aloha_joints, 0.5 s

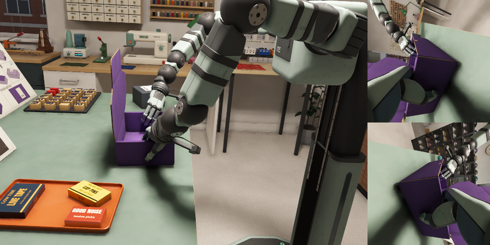R joints 88 36 55 89 3 -9 -132, 543 -68 39, 42 16 -89, -5 99 15, 5, tips 13 30 104, 19 47 106, 4 49 106, -11 50 102. L joints 106 26 5 93 -38 -5 -111, 528 173 35, 42 -9 -90, -8 99 -13, 5, tips 13 -31 104, 18 -48 106, 4 -49 105, -10 -51 102. Torso joints 799. Base. Camera 472 964 442, -5 -93 -36, -100 3 5
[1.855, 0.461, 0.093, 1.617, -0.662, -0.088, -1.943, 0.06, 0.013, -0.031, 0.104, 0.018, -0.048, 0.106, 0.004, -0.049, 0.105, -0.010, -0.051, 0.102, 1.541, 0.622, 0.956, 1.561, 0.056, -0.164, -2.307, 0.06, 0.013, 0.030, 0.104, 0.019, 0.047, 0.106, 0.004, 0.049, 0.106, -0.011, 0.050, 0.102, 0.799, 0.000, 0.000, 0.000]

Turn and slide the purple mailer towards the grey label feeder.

[1.705, 0.363, 0.201, 1.223, -0.683, -0.364, -1.834, 0.00, 0.014, -0.043, 0.100, 0.017, -0.039, 0.103, 0.004, -0.044, 0.103, -0.011, -0.050, 0.102, 1.515, 0.695, 0.992, 1.596, 0.066, -0.038, -2.251, 0.00, 0.014, 0.042, 0.100, 0.018, 0.039, 0.103, 0.004, 0.043, 0.104, -0.010, 0.047, 0.101, 0.798, 0.000, 0.000, 0.000]
